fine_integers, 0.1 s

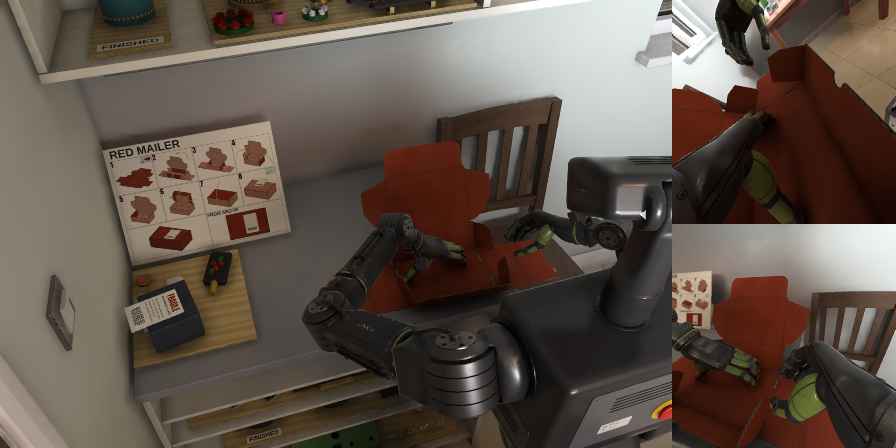R 456 -156 882, 16 66 -74, 99 -9 13, 36, tips 15 21 124, 21 72 125, 4 73 126, -13 73 122, -27 76 109. L 506 23 778, 3 -1 -100, -8 100 -1, 96, tips 15 37 107, 21 -130 107, 4 -131 108, -13 -131 105, -31 -125 83. Base. Camera -335 487 1794, 72 -19 -66, -29 -96 -3
45573,-15550,88248,-18882,-18074,-8607,3616,1465,2130,12430,2066,7195,12537,424,7295,12563,-1252,7315,12182,-2701,7562,10939,50570,2264,77784,-1225,31117,-159,9600,1502,3661,10672,2116,-13029,10683,377,-13110,10776,-1272,-13062,10478,-3073,-12518,8319,0,0,0

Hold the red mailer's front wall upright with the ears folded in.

44109,-13357,88665,-19475,-18307,-7511,3630,1478,2116,12430,2063,7214,12541,427,7288,12566,-1252,7357,12170,-2706,7542,10940,50554,2330,77578,-1247,31124,-281,9600,1399,3560,10670,2115,-13026,10688,379,-13113,10822,-1267,-13077,10469,-3041,-12509,8337,6,25,-3
